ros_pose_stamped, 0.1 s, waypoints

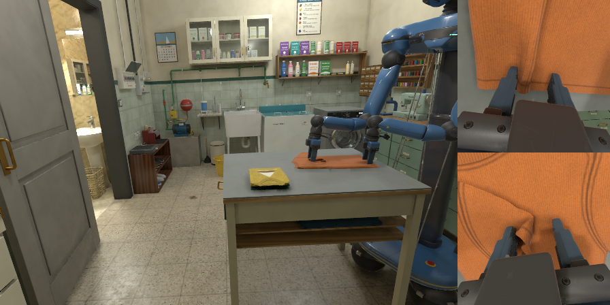R 527 -349 843, 9 -5 -99, -47 -88 0, 52. L 299 -149 846, -7 -14 -99, -47 -87 16, 45. Base. Camera 1558 733 1298, -39 -88 -27, -91 42 -5
right_pose: {position: {x: 0.5265, y: -0.3489, z: 0.8434}, orientation: {x: 0.969, y: -0.242, z: 0.050, w: 0.014}}
right_gripper: {position: 0.0516}
left_pose: {position: {x: 0.2993, y: -0.1495, z: 0.8461}, orientation: {x: 0.967, y: -0.243, z: -0.018, w: 0.076}}
left_gripper: {position: 0.0446}
base: {forward: 0.0000, left: 0.0000, turn_left: 0.000}

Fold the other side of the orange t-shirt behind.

right_pose: {position: {x: 0.5125, y: -0.3753, z: 0.8437}, orientation: {x: 0.968, y: -0.243, z: 0.058, w: -0.014}}
left_pose: {position: {x: 0.2907, y: -0.1655, z: 0.8466}, orientation: {x: 0.964, y: -0.242, z: -0.028, w: 0.104}}
base: {forward: 0.0001, left: 0.0003, turn_left: 0.000}
